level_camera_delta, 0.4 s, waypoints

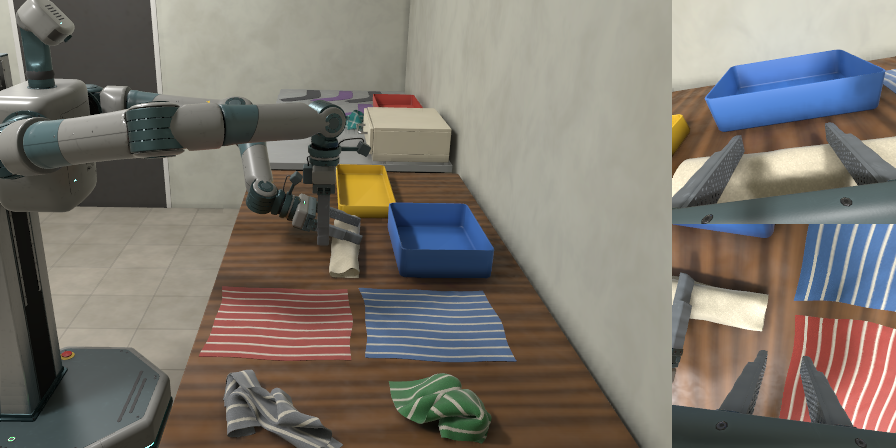R -15 548 1297, 0 100 0, 1 0 -100, 45. L 67 631 1533, 94 33 0, 0 0 -100, 109. Base. Camera 676, 1 37 93, 100 -2 0

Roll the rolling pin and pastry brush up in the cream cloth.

R500500500 L485506499497500502500 B500500500
